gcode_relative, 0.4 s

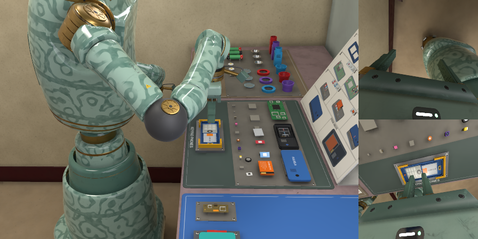R 391 -177 865, -1 0 -100, 0 -100 0, 18. L 169 309 570, -1 -1 -100, 1 -100 1, 110. Base. Camera 366 -1147 1433, -6 86 -51, 100 5 -4

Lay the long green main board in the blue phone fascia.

T1 G91 G1 X35.4 Y16.0 Z6.1
